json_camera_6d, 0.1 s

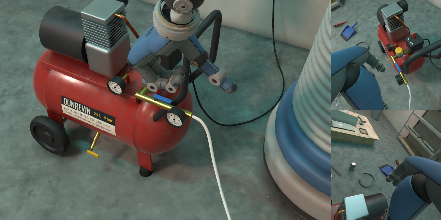R -185 -429 1428, 4 71 71, -96 22 -16, 154, tips 26 -17 196, 37 167 199, 7 168 200, -22 168 194. L 42 -57 1244, 39 68 62, 79 9 -60, 129, tips 24 47 182, 37 -167 198, 9 -47 126, -15 -39 128. Camera 1401, -4 -71 -71
{"right": {"position": [-0.185, -0.429, 1.428], "rotation": [0.263, 0.673, -0.692, -0.964, 0.217, -0.156], "gripper": 0.154, "thumb": [0.026, -0.017, 0.196], "index": [0.037, 0.167, 0.199], "middle": [0.007, 0.168, 0.200], "ring": [-0.022, 0.168, 0.194]}, "left": {"position": [0.042, -0.057, 1.244], "rotation": [0.468, -0.725, 0.505, 0.792, 0.091, -0.604], "gripper": 0.129, "thumb": [0.024, 0.047, 0.182], "index": [0.037, -0.167, 0.198], "middle": [0.009, -0.047, 0.126], "ring": [-0.015, -0.039, 0.128]}}

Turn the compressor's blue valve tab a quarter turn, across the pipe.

{"right": {"position": [-0.185, -0.429, 1.428], "rotation": [0.264, 0.672, -0.692, -0.963, 0.218, -0.156], "gripper": 0.154, "thumb": [0.026, -0.017, 0.196], "index": [0.037, 0.167, 0.199], "middle": [0.007, 0.168, 0.200], "ring": [-0.022, 0.168, 0.194]}, "left": {"position": [0.044, -0.062, 1.302], "rotation": [0.588, -0.702, 0.402, 0.688, 0.172, -0.705], "gripper": 0.129, "thumb": [0.024, 0.048, 0.182], "index": [0.037, -0.167, 0.198], "middle": [0.009, -0.049, 0.122], "ring": [-0.015, -0.040, 0.124]}}
